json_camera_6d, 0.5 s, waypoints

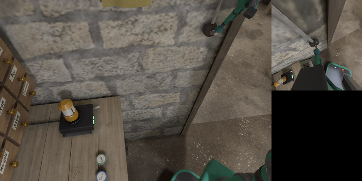R 348 -255 758, -5 20 98, 97 24 0, 40. Camera 929, -1 -60 -80
{"arm": {"position": [0.348, -0.255, 0.758], "rotation": [0.229, -0.951, 0.209, 0.972, 0.236, 0.005], "gripper": 0.040}}

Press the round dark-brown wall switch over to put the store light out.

{"arm": {"position": [0.353, -0.231, 0.803], "rotation": [0.230, -0.952, 0.202, 0.972, 0.235, 0.000], "gripper": 0.040}}
